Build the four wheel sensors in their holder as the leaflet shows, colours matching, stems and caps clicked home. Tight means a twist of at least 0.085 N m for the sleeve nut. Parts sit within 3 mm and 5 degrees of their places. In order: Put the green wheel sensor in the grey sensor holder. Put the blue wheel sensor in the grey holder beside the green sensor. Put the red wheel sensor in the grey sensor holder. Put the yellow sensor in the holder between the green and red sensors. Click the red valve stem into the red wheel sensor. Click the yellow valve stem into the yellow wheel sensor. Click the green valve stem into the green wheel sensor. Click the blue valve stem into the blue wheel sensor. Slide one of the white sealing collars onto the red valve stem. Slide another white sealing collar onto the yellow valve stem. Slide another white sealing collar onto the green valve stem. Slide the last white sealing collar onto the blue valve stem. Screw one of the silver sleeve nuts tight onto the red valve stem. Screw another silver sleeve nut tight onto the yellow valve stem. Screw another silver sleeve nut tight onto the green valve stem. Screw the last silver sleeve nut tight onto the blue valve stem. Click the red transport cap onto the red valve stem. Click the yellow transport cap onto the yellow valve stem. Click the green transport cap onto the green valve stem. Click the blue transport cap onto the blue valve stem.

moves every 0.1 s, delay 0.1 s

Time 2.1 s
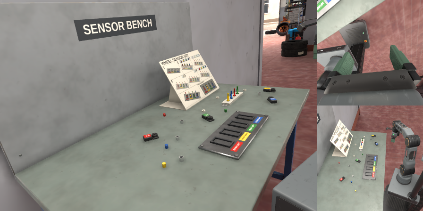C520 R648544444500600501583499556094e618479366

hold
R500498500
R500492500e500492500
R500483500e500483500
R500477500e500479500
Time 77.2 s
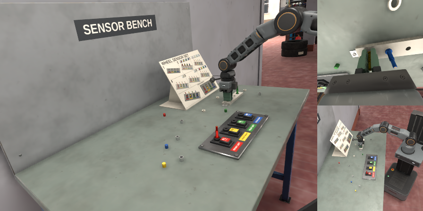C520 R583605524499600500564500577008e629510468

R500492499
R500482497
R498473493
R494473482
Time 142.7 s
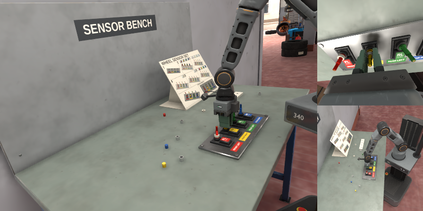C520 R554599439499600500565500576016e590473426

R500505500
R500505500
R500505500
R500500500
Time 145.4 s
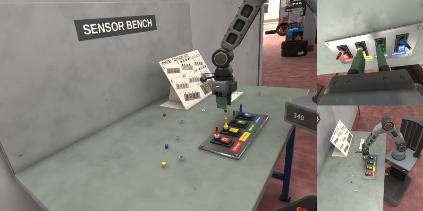C520 R557583454499600500565501576031e602466429

R508501554
R508501554
R508502555
R508503555
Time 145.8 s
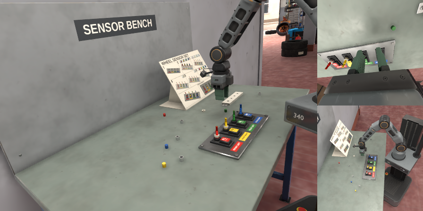C520 R561583475499600500565501576031e603470440

R508507554
R508511553
R508514553
R507515553
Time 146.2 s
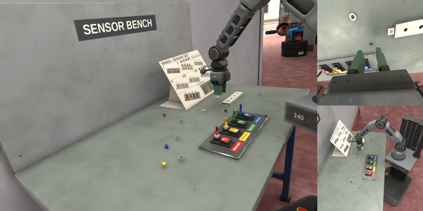C520 R567586502500600500565500576031e604478453

R507515552
R508515552
R508516553
R507516552
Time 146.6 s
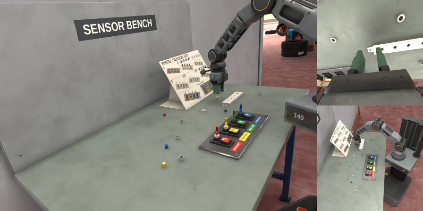C520 R571592525500600500565500576031e605492466

R506517545
R505517536
R503514522
R501510510
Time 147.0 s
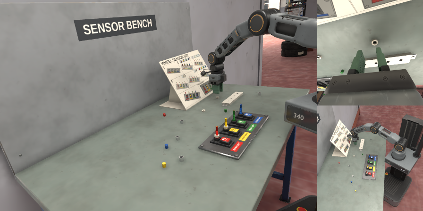C520 R574598543500600500565500576031e607511476

R500505503
hold
hold
hold
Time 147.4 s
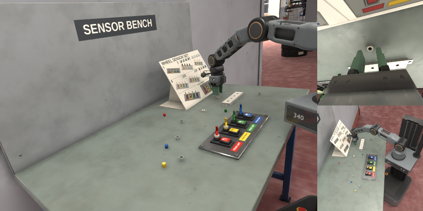C520 R575601548500600500565500576031e607515478

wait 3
R499503500
R499507500
R499512500500499500500
R499516501
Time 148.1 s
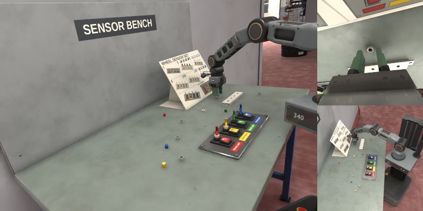C520 R575602548500600500565500576031e607516478

R500513501
R500508500
hold
hold
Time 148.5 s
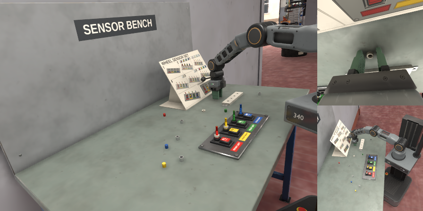C520 R575608548500600500565500576031e606521479

R500499500500500500469
hold
R500500500
hold
hold
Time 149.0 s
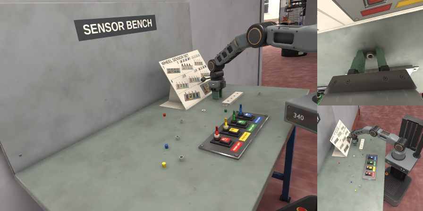C520 R575608548500600501565500576027e606521479

hold
hold
hold
R500497500
R500492499
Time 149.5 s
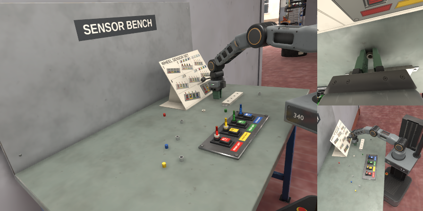C520 R575608548500600500565500576017e606521479

R500482494
R499474487
R499472474
R499476461
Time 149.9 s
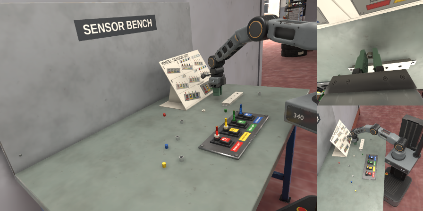C520 R575603546500600501565500576017e606512477

R498479454
R498481450
R498483449
R498483449
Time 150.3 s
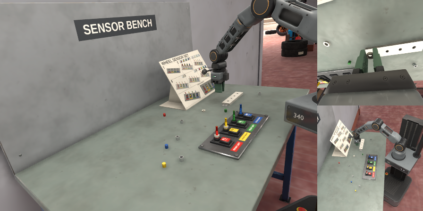C520 R573591526500600501565499576017e606491466

R498483449
R497485448
R497490447
R498494448
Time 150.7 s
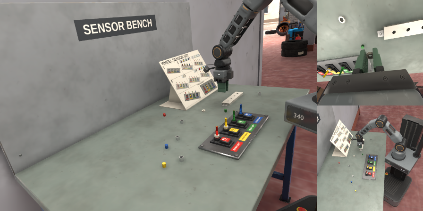C520 R572585506500600501565499576017e607476453

R498497447
R497498446
R497499447
R497499448
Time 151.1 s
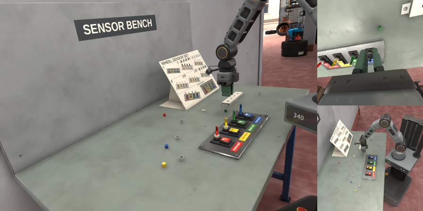C520 R569582479500600501565500576017e607467440

R498501452
R498505458
R498511472
R498514486
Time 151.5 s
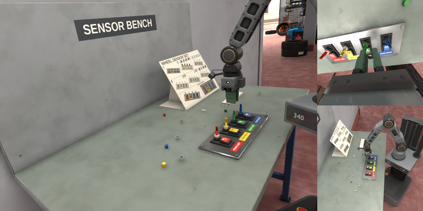C520 R568583458500600501565500576017e607463430

R499512494
R500507498500501501500
hold
hold
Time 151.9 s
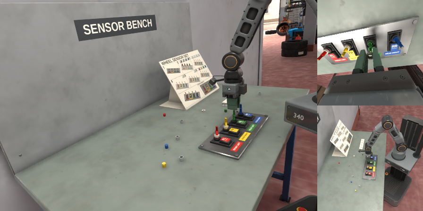C520 R567588454499600500565500576017e604465431

hold
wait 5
R500501501500499499500
R500502501
R500504500
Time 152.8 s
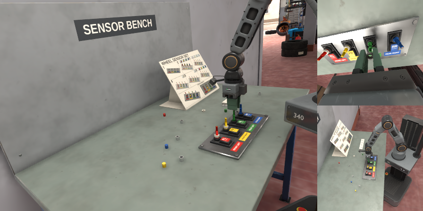C520 R567588454499600500565500576017e603465431

R501505499
R500505500
R500505500
R500505500
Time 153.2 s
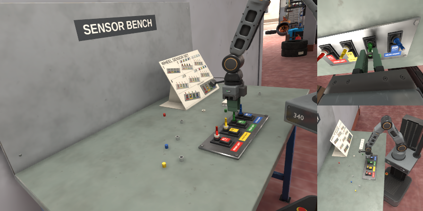C520 R567590454500600500564500576017e602466432

R500505500
R500505500
R500506500
R500505500
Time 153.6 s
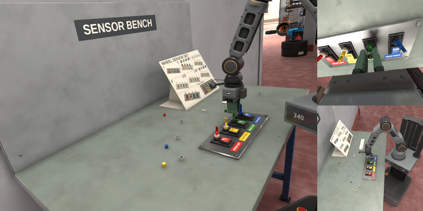C520 R567593454500600500565500576017e600468433

R500505500
R500505500
R500505500
R500505500
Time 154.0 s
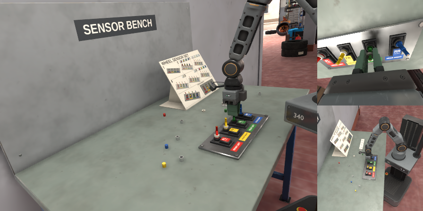C520 R567595454500600500565500576017e599469434

R500505500
R500505500
R500505500
R500505500
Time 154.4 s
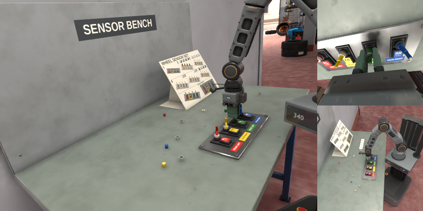C520 R567597454500600500565500576017e597471435

R500505500
R500505500
R500505500
R500505500
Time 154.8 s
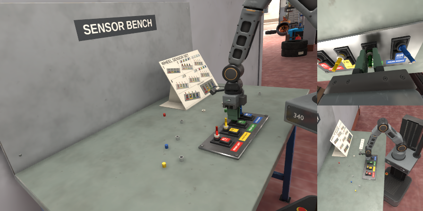C520 R567600454500600500565500576017e596472436

R500505500
R500505500
R500500500
hold
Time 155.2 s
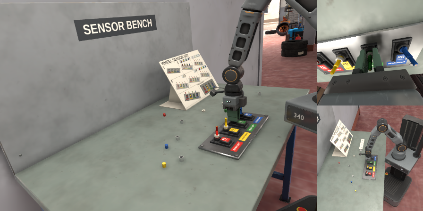C520 R567601454499600500564500576017e595473436

hold
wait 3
R500500500500500500510
hold
hold
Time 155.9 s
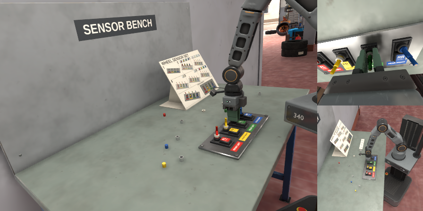C520 R567601454500600500565500576017e595473436

hold
hold
hold
R500497500
R500491500500500500505
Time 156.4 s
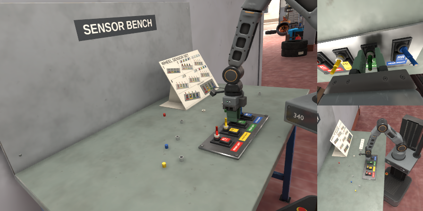C520 R567601454500600500565500576027e595473436

R500479500
R499468502
R495466510
R490471519
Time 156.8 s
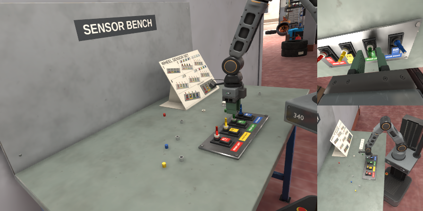C520 R567592455499600500564500576032e601468433

R483483532
R479495542
R477503547
R477507547
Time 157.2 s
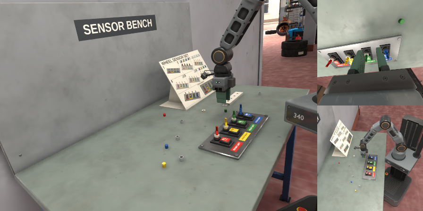C520 R560584471500600500565500576032e603468436

R478513545
R478520544
R479523543
R480524540
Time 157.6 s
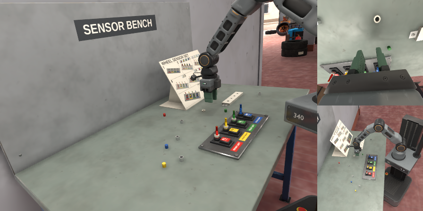C520 R551591491500600500565500576032e596480448

R484523532
R489521522
R494514511
R497507504
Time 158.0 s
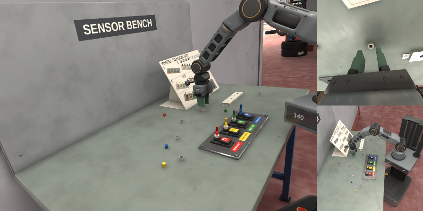C520 R545600504500600500565500576032e590494457

R499502501
hold
hold
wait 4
R500503500
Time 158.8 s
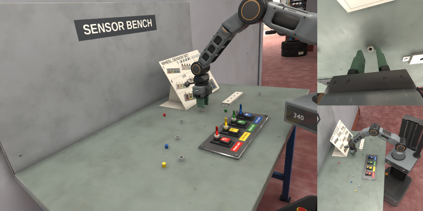C520 R545601505500600500565500576032e590496458

R500507500
R501513500
R501517500
R500514500
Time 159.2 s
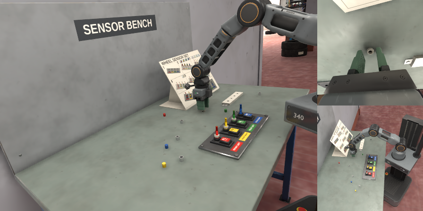C520 R545604505500600500565500576032e589498459

R500508500
R500503500
hold
hold
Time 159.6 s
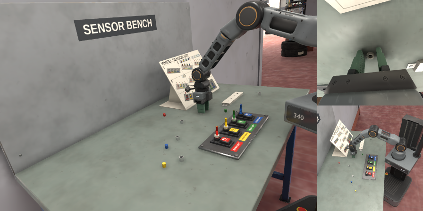C520 R545608505500600500565500576032e588501460

R500500499500500500468
hold
hold
hold
hold
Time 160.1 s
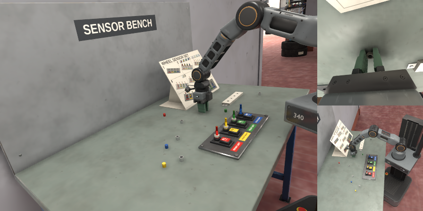C520 R545608504500600500565500576018e588501460

hold
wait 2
R500496500
R501491500
R505481496
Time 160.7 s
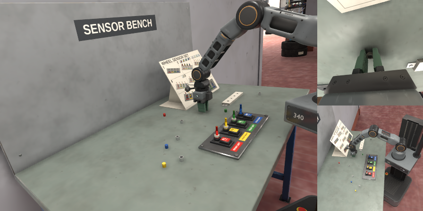C520 R545608504500600501565500576017e588501459

R510471491
R518466483
R527468475500500500500
R533471470
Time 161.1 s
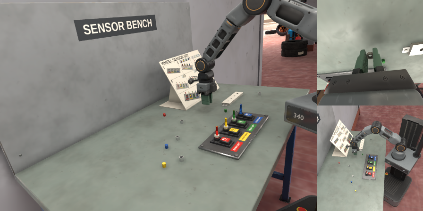C520 R551595499499600501564500576017e593489455

R535475467
R537480466
R538486465
R538492465
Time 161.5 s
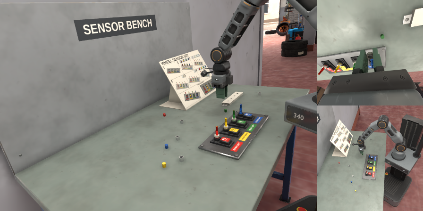C520 R564585486499600501564500576017e603472445

R535497467
R526505475500501500500
R516512485
R507512493
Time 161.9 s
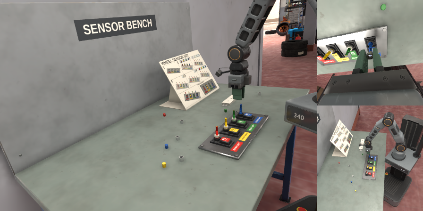C520 R579585470499600501565500576017e611464437

R502509498
hold
hold
R500500500
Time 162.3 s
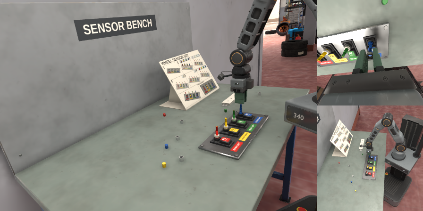C520 R580588470499600501565500576017e610465438

hold
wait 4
R500501501499499499500
R500502501
R500504500
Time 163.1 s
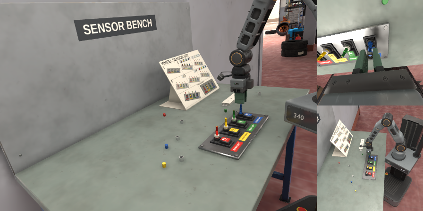C520 R580588470500600501565500576017e610465438

R500505500
R500505500
R500505500
R500505500
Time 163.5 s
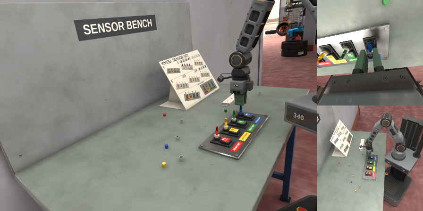C520 R580591470500600500565500576017e609467440

R500505500
R500505500
R500505500
R500505500
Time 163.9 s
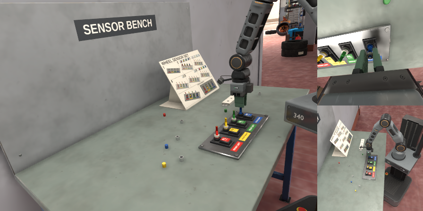C520 R580593470500600500564500576017e607468441

R500505500
R500505500
R500505500
R500505500
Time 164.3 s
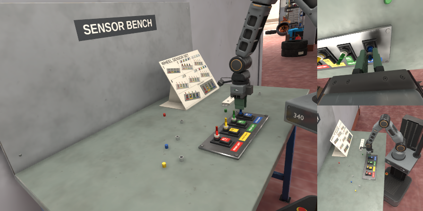C520 R580595470500600500564500576017e606469442

R500505500
R500505500
R500505500
R500504500
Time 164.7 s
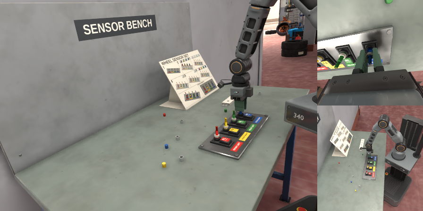C520 R580597470500600500564500576017e605471444

R500504500
R500505500
R500506500
R500505500
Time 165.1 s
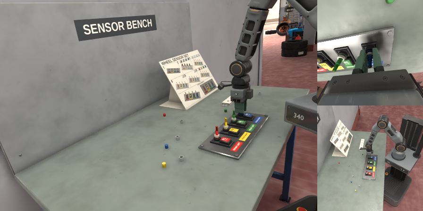C520 R580600470500600500564500576017e604472445

R500505500
R500505500
R500500500
hold
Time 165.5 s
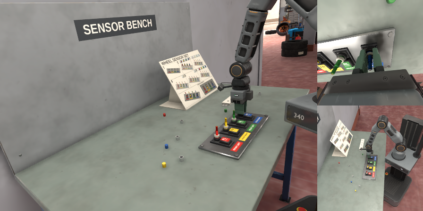C520 R580601470500600500564500576017e603473446

hold
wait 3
R500500500500500500510
hold
hold
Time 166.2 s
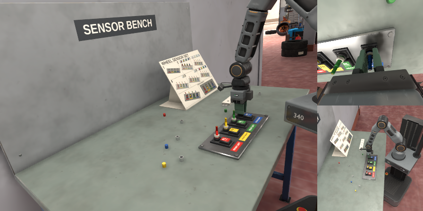C520 R580601470500600500564500576017e603473446

hold
hold
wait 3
R500497499
R500491499500500500503
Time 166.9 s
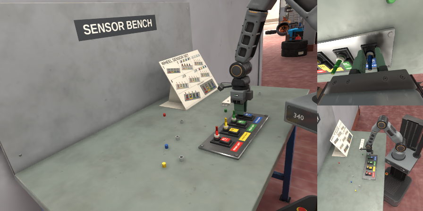C520 R580601470500600500564500576027e603473446

R499478500
R497467501500498500500
R489465501500493500500
R479471501500486500500
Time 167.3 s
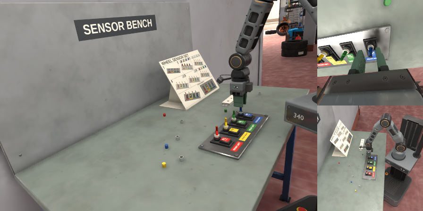C520 R579590470500600501562500578030e608467440

R465483503500477500500
R454493504500470500500
R449499504500467500500
R448501504499466500500
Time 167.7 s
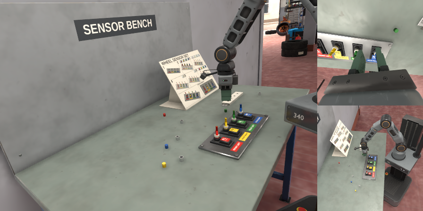C520 R565583471500600501535499594030e605467437

R449505504499466500500
R449511504500466501500
R450516503500466501500
R451520503500467501500
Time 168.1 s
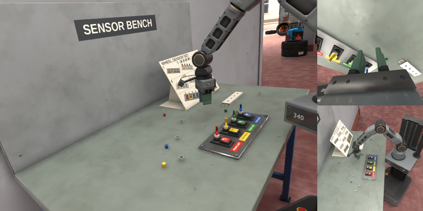C520 R539586474500600500476500597030e592477439

R451522504500468501500
R453522504500469501500
R463521503500475501500
R474519502500483501500
